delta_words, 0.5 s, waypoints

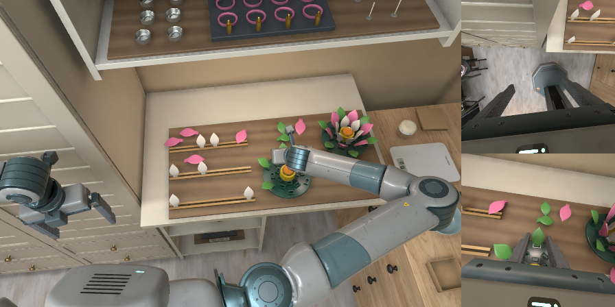R 151 1066 628, -6 81 58, 100 1 9, 43. L -396 798 267, 0 100 0, 97 0 26, 128. Base. Camera 1120, -4 86 50, 100 4 0

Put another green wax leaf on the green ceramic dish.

R right 5 up 41 away 14 tipnear 1 ccw 3 L right 0 tipaway 0 B500500500
